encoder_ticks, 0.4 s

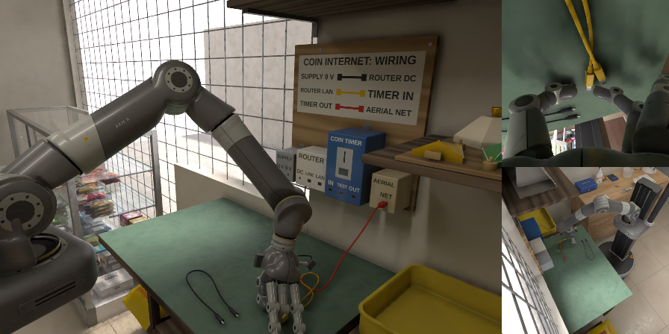R joints 12 55 -30 97 -141 -59 -87, 452 -307 792, -29 5 -96, -59 -79 14, 25, tips 0 -26 158, 30 123 159, 0 23 160, -30 123 159. Torso joints 763. Camera -170 -693 1384, 79 55 -27, 58 -82 0
2182,2676,1707,3148,439,1372,1060,25,0,-26,158,30,123,159,0,23,160,-30,123,159,763

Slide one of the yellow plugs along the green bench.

2195,2692,1708,3114,443,1354,1066,25,0,-25,158,30,125,156,0,24,160,-30,125,156,763
